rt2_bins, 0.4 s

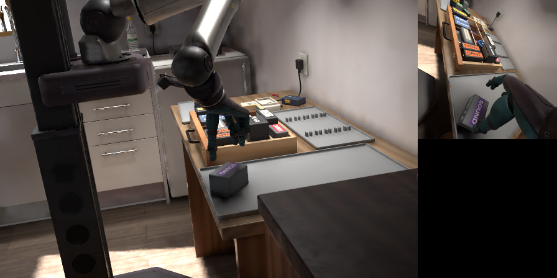R 288 -272 864, 0 0 -100, 75 66 0, 92, tips 15 -7 124, 24 100 125, 6 100 125, -10 40 66, -22 39 60. Base. Camera 68 -1181 1195, 19 93 -31, 97 -23 -10

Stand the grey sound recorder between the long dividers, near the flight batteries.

0 128 125 121 128 128 128 11 128 128 128 128 128 128 128 128 128 128 128 128 128 128 128 128 128 128
